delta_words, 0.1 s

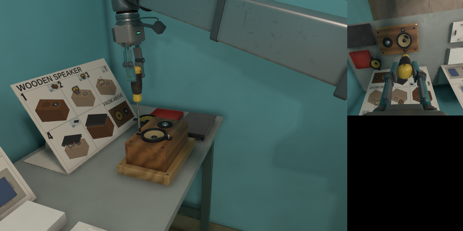R -108 177 705, 7 100 -3, -43 0 -90, 32. Base. Camera 466, -1 40 92, 100 1 0

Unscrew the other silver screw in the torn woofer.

R down 3 ccw 33 close 9 B500500500
